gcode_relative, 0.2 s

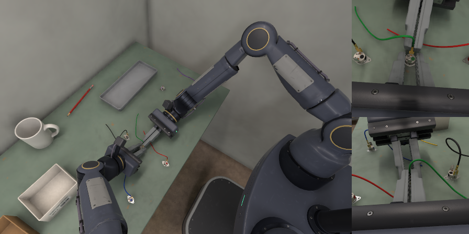R 554 64 884, 20 94 -26, 98 -21 -1, 2. L 558 89 867, -7 -78 -63, -100 8 1, 15. Camera 360 269 1548, 21 -47 -86, -84 -53 8

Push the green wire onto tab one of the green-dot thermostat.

T1 G91 G1 X0.8 Y-0.4 Z5.2 A0.0 B0.0 C0.0 S0.0
T2 G91 G1 X0.1 Y-0.1 Z0.0 A0.0 B0.0 C0.0 S0.0
